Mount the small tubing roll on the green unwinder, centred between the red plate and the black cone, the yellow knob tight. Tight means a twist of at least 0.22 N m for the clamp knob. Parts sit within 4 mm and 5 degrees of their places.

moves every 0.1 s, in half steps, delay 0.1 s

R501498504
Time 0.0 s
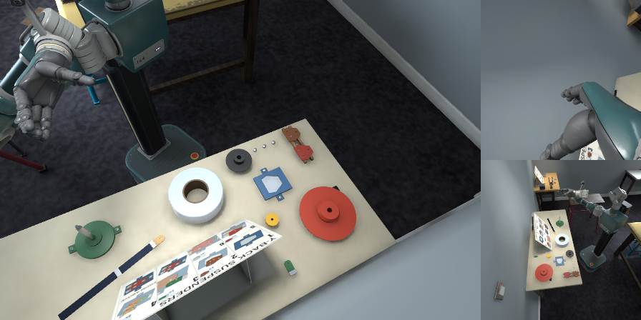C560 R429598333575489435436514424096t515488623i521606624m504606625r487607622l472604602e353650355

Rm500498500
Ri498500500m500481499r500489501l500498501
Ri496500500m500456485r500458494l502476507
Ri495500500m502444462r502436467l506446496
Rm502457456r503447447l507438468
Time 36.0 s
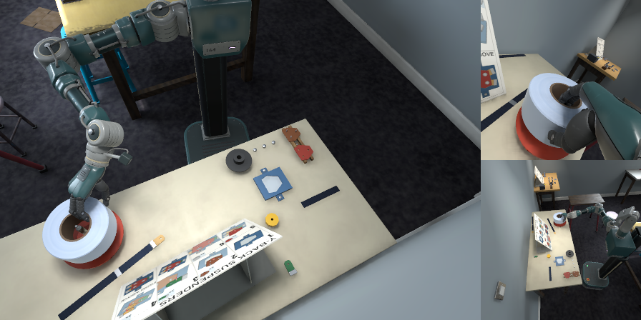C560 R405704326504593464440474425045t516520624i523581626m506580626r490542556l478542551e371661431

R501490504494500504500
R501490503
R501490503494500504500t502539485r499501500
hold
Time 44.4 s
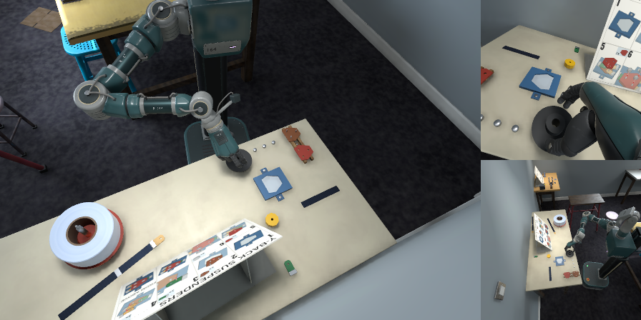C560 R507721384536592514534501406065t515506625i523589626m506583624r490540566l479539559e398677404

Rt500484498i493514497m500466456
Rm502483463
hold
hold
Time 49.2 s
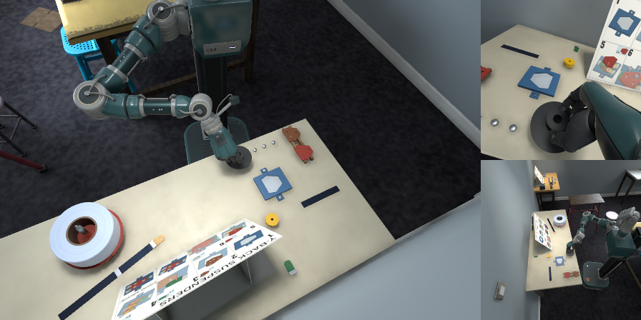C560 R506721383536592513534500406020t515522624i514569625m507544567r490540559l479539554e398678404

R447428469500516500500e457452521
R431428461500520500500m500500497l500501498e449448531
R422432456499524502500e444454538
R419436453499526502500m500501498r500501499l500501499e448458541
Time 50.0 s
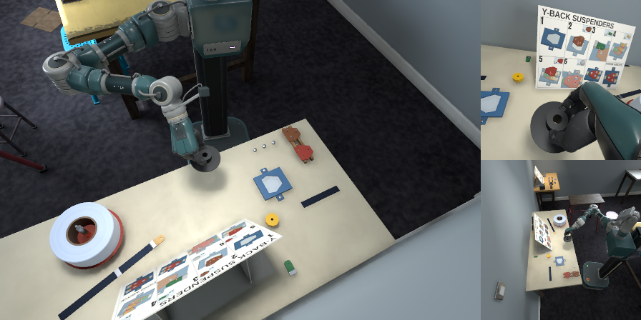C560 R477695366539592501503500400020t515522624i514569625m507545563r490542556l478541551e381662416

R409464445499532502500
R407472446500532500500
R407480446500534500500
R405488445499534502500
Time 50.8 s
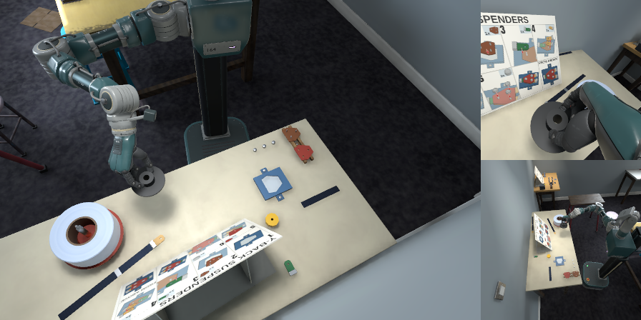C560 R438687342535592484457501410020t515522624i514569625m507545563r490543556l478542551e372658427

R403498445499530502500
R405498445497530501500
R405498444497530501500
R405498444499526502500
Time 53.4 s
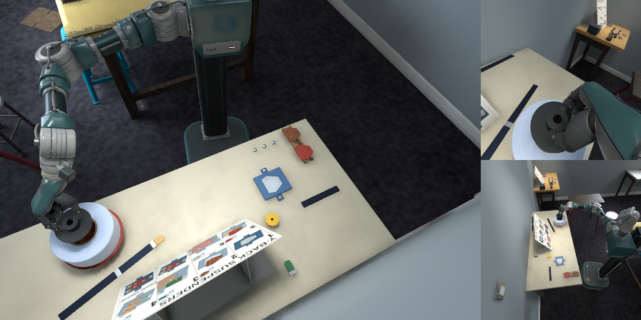C560 R394694314527592471425501434020t515522624i514569625m507545563r490543556l478542551e375660424

R501510503
R501508503
R501508503
R503508503
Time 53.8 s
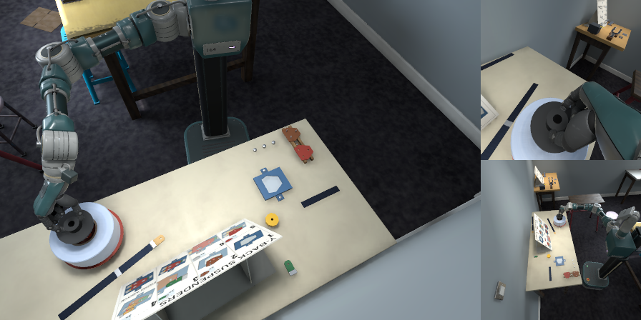C560 R394697313527592471425501434020t515522624i514569625m507545563r490543556l478542551e375660424

R501510503t502529491
R501510503
R501510503
R501508503
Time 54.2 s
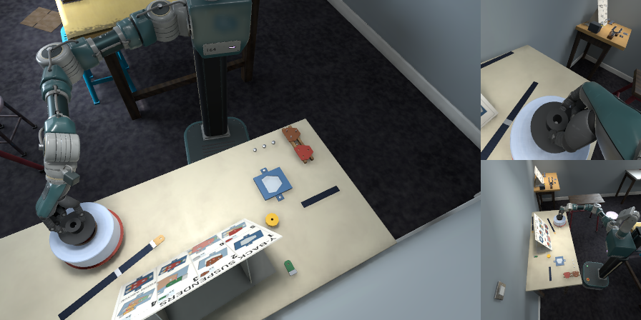C560 R394699314527592471425501434020t514522624i514569625m507545563r490543556l478542551e375661424

R501508503
R501508503
R501510503
R501510503
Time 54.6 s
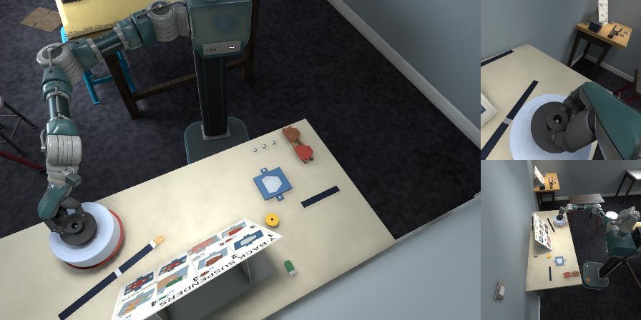C560 R394701314527592471425501434020t514522624i514569625m507545563r490543556l478542551e375661424

R501508503
R501508503
R501508503
R501510503
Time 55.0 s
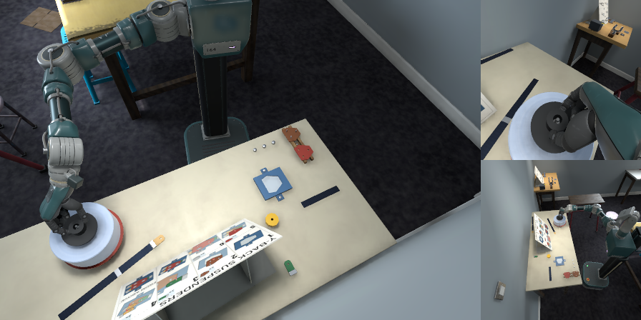C560 R394704314527592471425501434020t514522624i514569625m507545563r490543556l478542551e374662424

R501510503
R501510503
R501508503
R501508503
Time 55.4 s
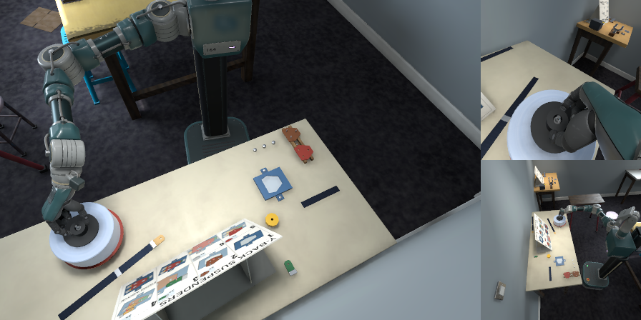C560 R394706314527592471425501434020t514522624i514569625m507545563r490543556l478542551e374663424

R501510503
R501512503
R501512503
hold
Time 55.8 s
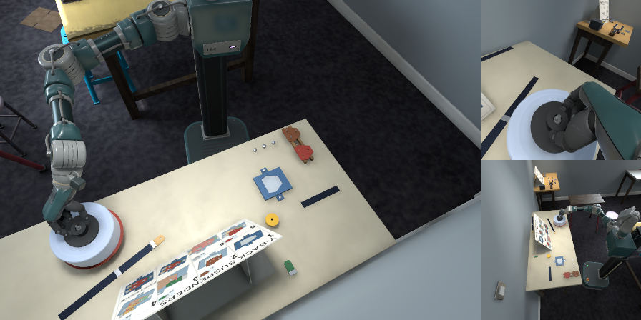C560 R394707314527591470425500434020t514522624i514569625m507545563r490543556l478542551e374663424

R502498501500500500500
hold
R501500503
hold
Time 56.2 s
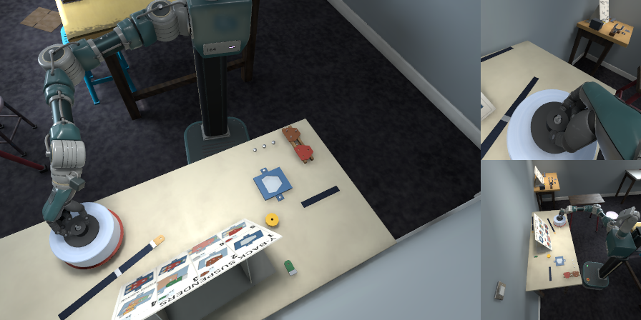C560 R394707314527591470425501434020t514522624i514569625m507545563r490543556l478542551e374663424

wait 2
R501500503502500501500t502519495i503481495
Rt501505499i501495499
Rt500499500i500501500
Rt500499500i500501500
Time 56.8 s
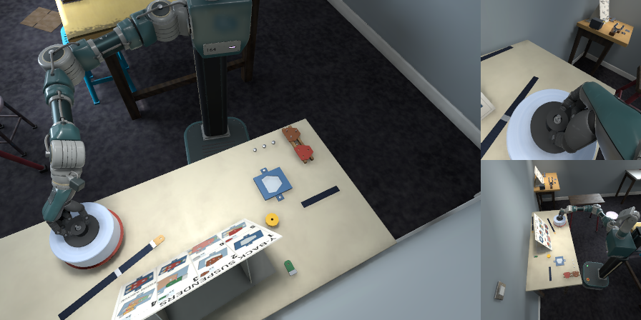C560 R393707314527592471425501434022t514520624i515570625m507545563r490543556l478542551e375663424

Rt500498500i500502500
Rt500498500i500502500
Rt500494500i500507500m500499503r500499502l500499501
Rt500493500i500509500m500499507r501497503l501498505
Rt501495500i500507500m500498507r500499505l500499503
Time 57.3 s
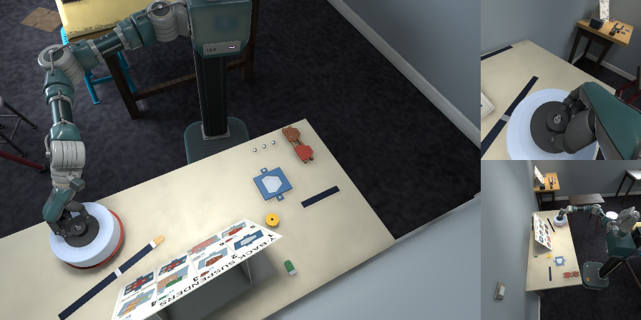C560 R393707314527592471425501434027t514517624i514573625m507545563r490543556l478542551e375663424

Rt501498500m500499507r500499503l501498505
Rt501500500m500500505r500501505l501499504
Rr500499505
Rt500501500r500499505
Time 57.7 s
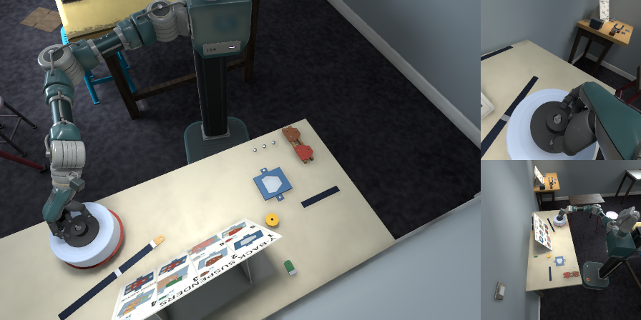C560 R393707314527592471425501434034t515512624i514580625m507543572r490541561l478539557e374663424

Rm499500501l500500502
Rl500500501
R501496503m500500501
R501492504
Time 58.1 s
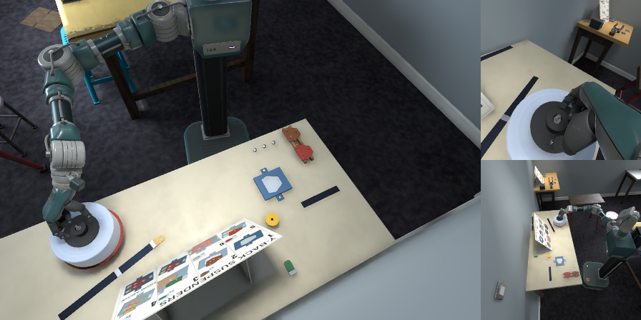C560 R393707314527592471425501434033t515513624i514580625m506543574r490540566l479539559e374663424

R497480508
R497466514
R504448518500502500500
R524442521
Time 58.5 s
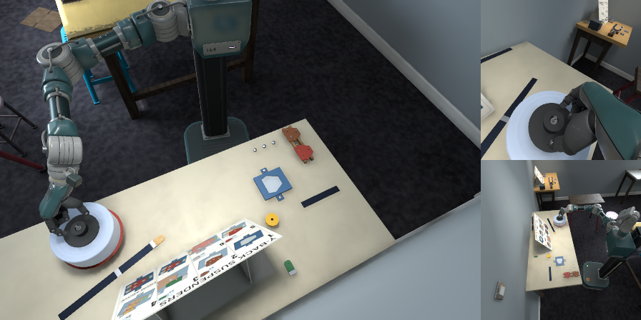C560 R393702315527592471425501434033t515513624i514580625m506544574r490540566l479539559e374662426

R565450521502502501500
R598464517502504501500
R618472514501504503500
R619474512501504503500e537494449
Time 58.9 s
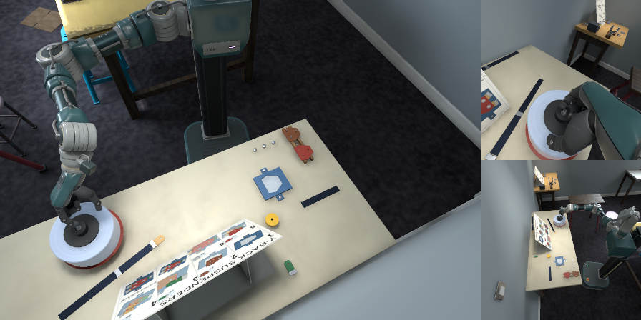C560 R407693319526592471424501436033t515513624i514580625m506544574r490540566l479539559e375661424

R618476514502504501500e542492447
R618478514502506501500e550494443
R620482514503506503500e557500441
R622482515503506503500e564496440
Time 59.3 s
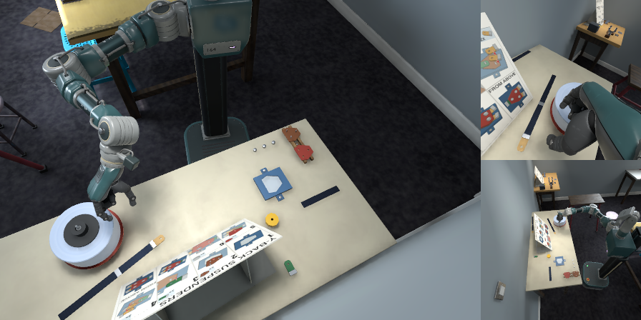C560 R430689321524593471421501438033t515513624i514580625m506544574r490540566l479539559e383660413

R622488515504506501500e572494438
R620490514502506501500
R620492514501506503500
R620496514503506503500
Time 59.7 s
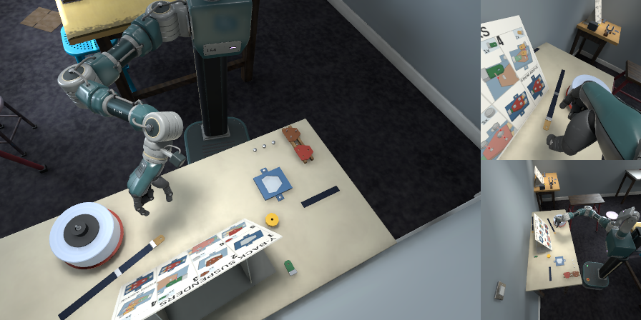C560 R455687323522593472419501442033t515513624i514580625m506544574r490540566l479539559e397659401

R622502515503506503500e597494451
R620508514504506501500
R618516514502506501500
R617524516502506501500
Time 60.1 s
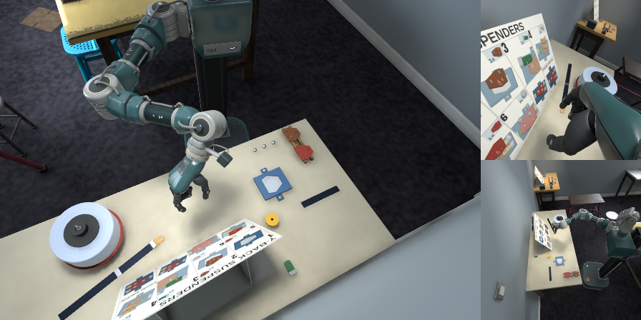C560 R479688326519594473416501446033t515513624i514580625m506544574r490540566l479539559e417658391

R616534515501506503500e612510478
R614538514501506503500e611510486
R610546513501506503500e610518494
R607552514502506501500e608522502
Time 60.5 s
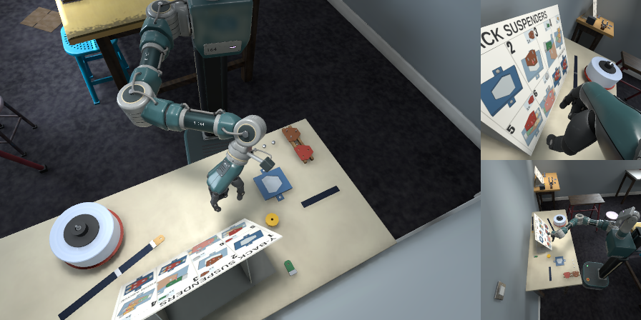C560 R502695328516595474414501450033t515513624i514580625m506544574r490540566l479539559e439660387

R605556515502506501500
R603556515
R603560515501504503500e613516527
R597562513e616506532
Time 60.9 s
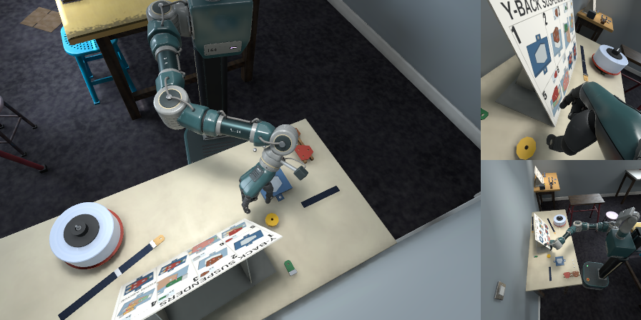C560 R523707331515596475412501453033t515513624i514580625m506544574r490540566l479539559e461665388

R581562509500504500500e604510536
R558562503
R532552499
R513538498
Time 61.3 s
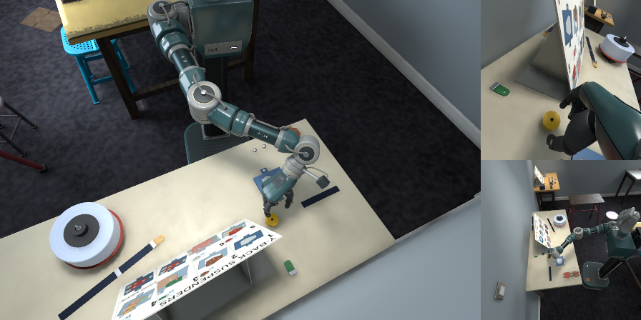C560 R538720332513596475411501455033t515513624i514580625m506544574r490540566l479539559e482667396

R503518499
hold
hold
hold
hold
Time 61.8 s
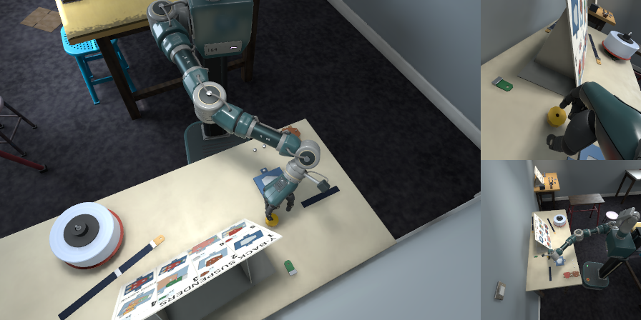C560 R539724331513596475411501455033t515513624i514580625m506544574r490540566l479539559e485670398

R499498504
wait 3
Rt500499500i501502500m500500501
Rt500492501i502509501m499502515r500499506l501499502
Rt500483501i504518501m498516537r499505532l502496516
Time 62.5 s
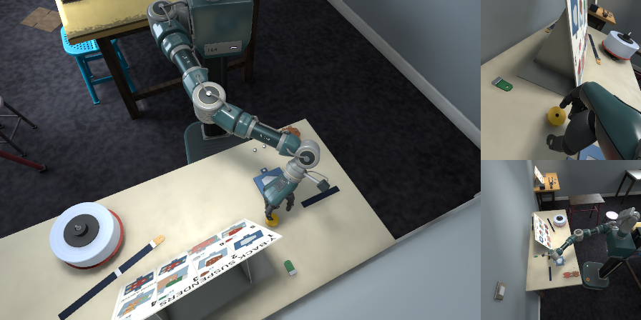C560 R539724331513596475411501455034t515513624i515581625m506543575r490540566l479539559e485670398

Rt500478499i505519499m498548547r496535553l498514542
Rt500482498i505516498m499558535r497564547l493548546
Rm500541515r499561524l490564527
Rm500521501r501532504l494552502
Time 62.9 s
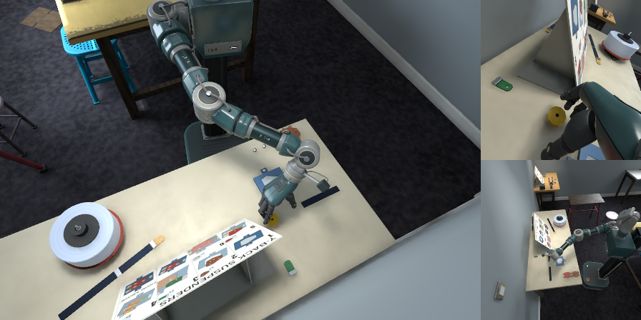C560 R539724331513596475411501455091t515490624i520601626m504592626r487583623l475564608e485670398

Rm500509500r501513498l500521495
Rl501507497
Rm500504500l501503499
Rl500504498
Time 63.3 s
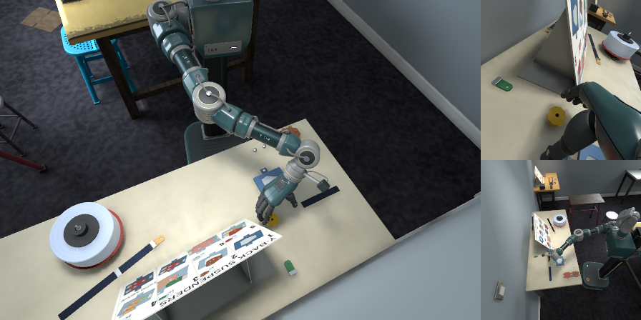C560 R539724331513596475411501455096t515488623i521604625m504606626r488606622l472601604e485670398

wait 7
Rt500508502i500498501m500497500r500497500l500498501
R495502502t500513502i500492501m500491500r500491500l500494503
R493504502t500516501i500489500m500488500r500488500l500492504
R490506499497500501500t500512500i500489500m500488500r500488500
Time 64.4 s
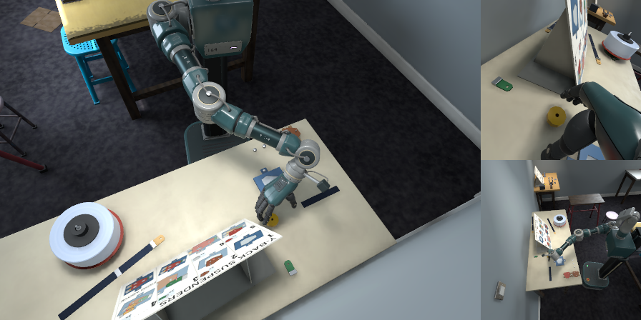C560 R539724331513596475411501455087t515497625i521598626m504601625r488600622l472600604e484670397

R492506499t500509499i500491499m500488500r500488500l500495502
R492508499t500504500i500496500m500489500r500495500l500493503
R492508499t500503500i500496500m500495500r500495500l500491503
R492508499t500503500i500499500m500501500r500497500
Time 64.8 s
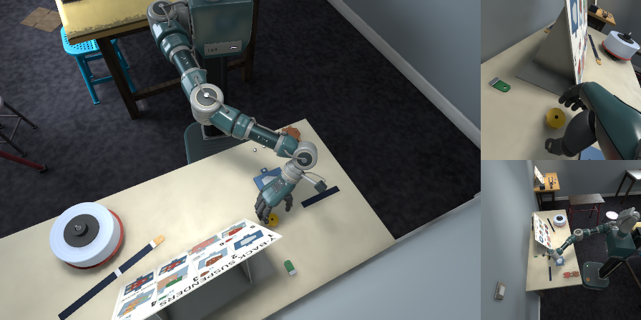C560 R538725331513596474411500455065t515508624i521588625m504588625r488588622l472594607e483671397

R492506499t500508500i500496500m500501500
R494506500t500501500i500498500m500498500
R494508500t500504500i500497500
R494508500t500496500i500499500
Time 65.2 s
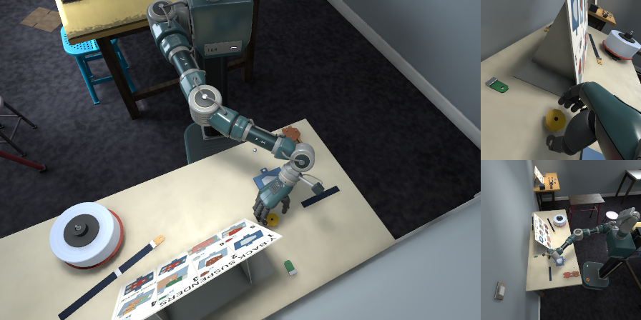C560 R536727330513596474411500455058t515513624i521585625m504587625r488586622l472586610e482672396

R494508500
R496508501
R496510501
R496508501
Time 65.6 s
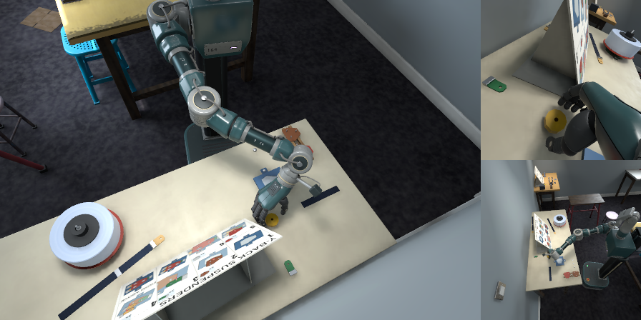C560 R535729329513596474411500455060t515509624i521584625m504585625r488586622l472586610e481673396

R496510501
R497510501
R499510502
hold
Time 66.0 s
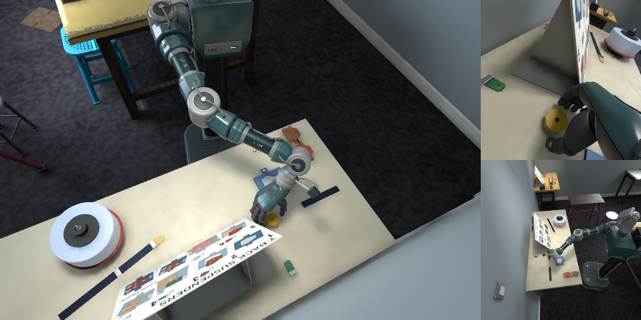C560 R534731329513596474411500455060t515509624i521584625m504585625r488586622l472586610e481674396

hold
hold
Rt500503500i500497500m500497500r500497500l500499500
Rt500505500i500495500m500495500r500495500l500496500
Ri500495500m500495500
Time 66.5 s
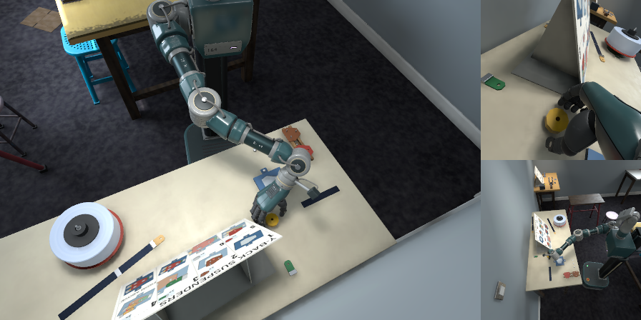C560 R534732329513596474411500455058t515510624i521583625m504583625r488584622l472586610e481675397

Rt500504500i500495500m500495500r500495500
Rt500504500i500495500m500495500r500495500l500497499
Rt500504500i500495500m500495500r500495500
Rt500504500i500495500m500495500r500495500l500496500
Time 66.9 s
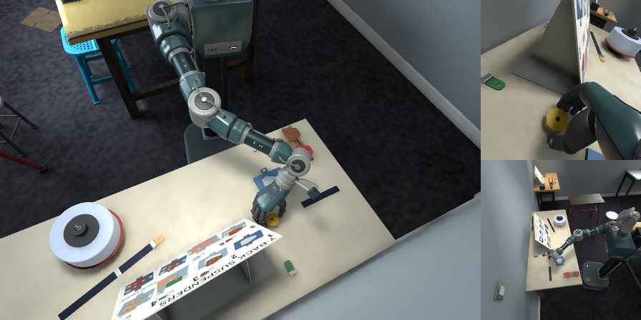C560 R534732329513596474411500455046t515515624i521576625m504577625r488578622l472581609e481675397

Rt500504500i500495500m500495500r500495500l500494500
Rt500504500i500495500m500495500r500495500l500494500
Rt500499500i500499500m500495500r500495500l500495500
Rt500499500m499495500r500495500l500495500
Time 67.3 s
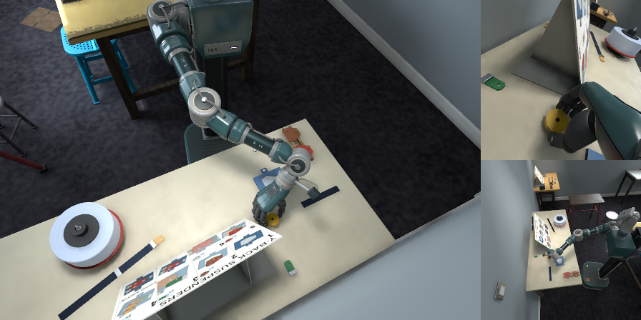C560 R534732329513596474411500455039t515518625i521572626m505571626r488572622l472574609e481675397

Rt500502500i500498500m500499500r500494500l500493500
Rt501513498i500493499m500499499
Rt502523495i500489497m500497498
R499498504t502527493i500486496m500494497
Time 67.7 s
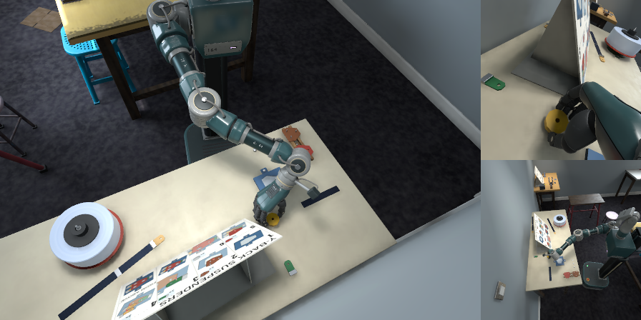C560 R534732329513596474411500455037t515519624i521572626m504570626r488566622l472568609e481675397

R495490509
R490478516t502524494i499484497m500491498r500499500l501499500
R485464524i499484496
R475454529e453478477
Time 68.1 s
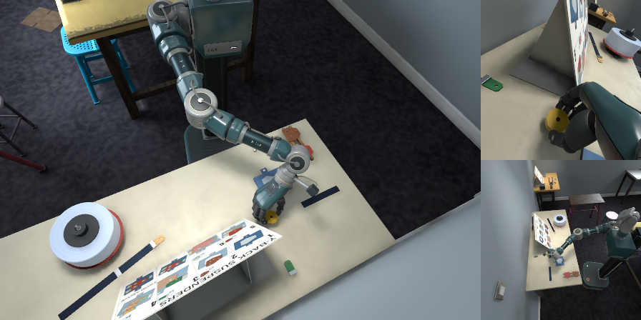C560 R533729331513596474411500455035t514521624i522572626m504570625r488565622l472567609e479674395

R449450525500492500500
R421450513500484500500
R399460498500478500500
R389468489500476500500e362480483
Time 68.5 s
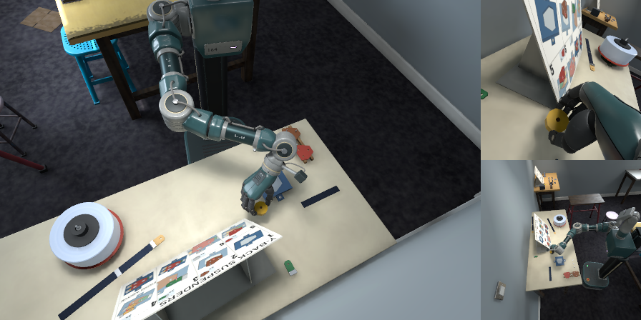C560 R522720335515595474414500449035t514520624i521572626m504570626r488564622l473566609e463670389

R385474483502472501500e362478494
R385474483502470501500e362480507
R387472484502468501500e362480519
R387474484502466501500e367478530
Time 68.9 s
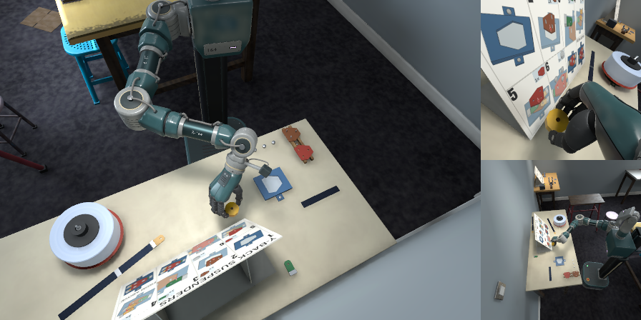C560 R498714331520595478426500433035t514520624i521572626m504570626r488564622l473566609e434666388

R387474484500466500500e372478540
R388472482500464500500
R387472484500464500500
R388472482500464500500
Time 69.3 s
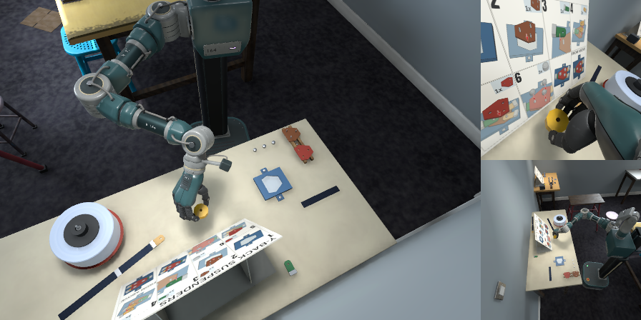C560 R475709327524596484445500416035t514520624i521572625m504570626r488564622l473566609e408662395

R388474482500464500500e410486564
R388472482500462500500e421482563
R387472484500462500500
R387474484500464500500
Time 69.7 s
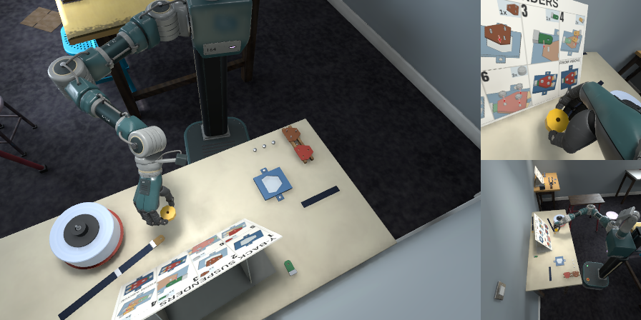C560 R452704324528596491469500405035t514520624i521572625m504570626r488564622l473566609e388659408

R388470482500464500500
R390472483499466502500
R390472483497468501500
R390474483498468499500
